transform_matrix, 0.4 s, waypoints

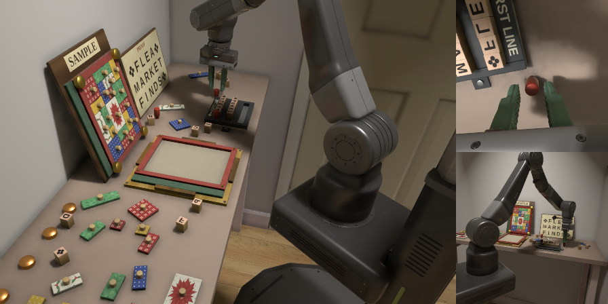R 596 -61 46, 0 0 -100, 87 50 0, 27. Camera -216 677 575, 57 -58 -58, -67 -74 7
matrix: -0.501 0.865 0.000 0.596 0.865 0.501 0.003 -0.061 0.003 0.002 -1.000 0.046; gripper: 0.027

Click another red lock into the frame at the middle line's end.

matrix: -0.501 0.865 0.000 0.596 0.865 0.501 0.003 -0.061 0.003 0.002 -1.000 0.030
